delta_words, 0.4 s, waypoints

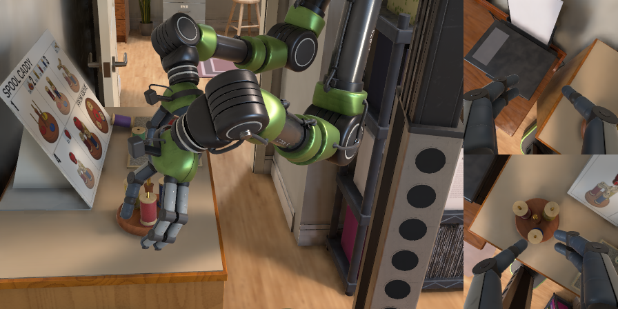R -108 515 944, -26 94 -20, -68 -3 73, 42, tips 0 -30 145, 12 29 147, -12 29 147. L -112 471 646, -41 87 -29, -58 0 81, 67, tips 0 43 145, 12 -42 146, -12 -42 146. Base. Camera 1629, 2 47 88, 100 -5 0

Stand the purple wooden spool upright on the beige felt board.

R left 61 up 6 away 163 tipaway 3 cw 12 tipright 7 close 1i500501500m500500500 L right 0 open 1t500500500i500500500m500500500 B500500500
